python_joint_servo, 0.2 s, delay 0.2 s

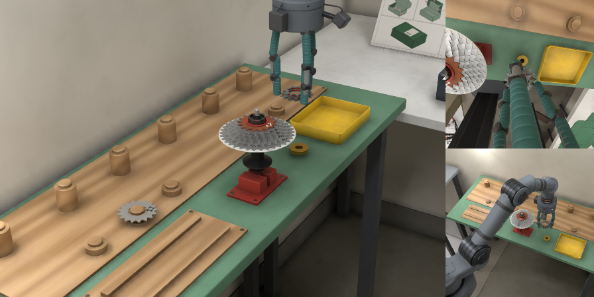R joints 32 -11 49 75 -18 65 -90, 615 -242 150, 0 1 -100, 78 -63 -1, 63. Torso joints 865. Base. Camera -37 982 775, 50 -72 -48, -83 -55 -3
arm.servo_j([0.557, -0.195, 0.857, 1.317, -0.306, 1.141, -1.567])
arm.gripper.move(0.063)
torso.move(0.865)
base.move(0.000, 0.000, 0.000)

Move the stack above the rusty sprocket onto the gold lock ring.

arm.servo_j([0.569, -0.186, 0.926, 1.312, -0.281, 1.058, -1.561])
arm.gripper.move(0.058)
